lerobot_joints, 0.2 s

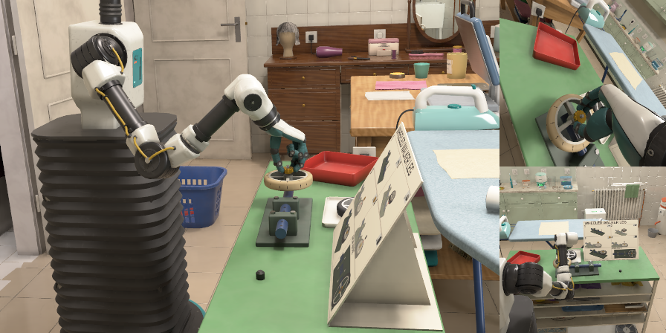R joints 37 20 102 39 -99 -21, 559 -273 112, -1 -1 -100, 83 56 -1, 21, tips 15 28 124, 24 64 125, 6 65 125, -10 40 60, -21 39 55. Torso joints 281. Base. Camera 726 -1841 588, -16 94 -29, 99 15 -4
{"j1.pos": 36.6, "j2.pos": 19.6, "j3.pos": 102.0, "j4.pos": 39.4, "j5.pos": -99.3, "j6.pos": -21.3, "grip.pos": 22, "thumb_x.pos": 15.1, "thumb_y.pos": 28.3, "thumb_z.pos": 124.0, "index_x.pos": 23.9, "index_y.pos": 64.1, "index_z.pos": 125.5, "middle_x.pos": 6.2, "middle_y.pos": 64.6, "middle_z.pos": 125.4, "ring_x.pos": -9.7, "ring_y.pos": 40.1, "ring_z.pos": 60.4, "little_x.pos": -20.8, "little_y.pos": 39.5, "little_z.pos": 54.5, "t1.pos": 280.6, "forward.pos": 0.0, "left.pos": 0.0, "turn_left.pos": 0.0}

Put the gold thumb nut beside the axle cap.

{"j1.pos": 42.7, "j2.pos": 22.4, "j3.pos": 92.2, "j4.pos": 54.7, "j5.pos": -105.3, "j6.pos": -43.0, "grip.pos": 7, "thumb_x.pos": 16.2, "thumb_y.pos": 44.1, "thumb_z.pos": 119.5, "index_x.pos": 22.4, "index_y.pos": 55.5, "index_z.pos": 123.1, "middle_x.pos": 6.0, "middle_y.pos": 56.7, "middle_z.pos": 122.6, "ring_x.pos": -9.8, "ring_y.pos": 41.1, "ring_z.pos": 57.4, "little_x.pos": -20.8, "little_y.pos": 39.5, "little_z.pos": 52.5, "t1.pos": 280.6, "forward.pos": 0.0, "left.pos": -0.1, "turn_left.pos": 0.0}
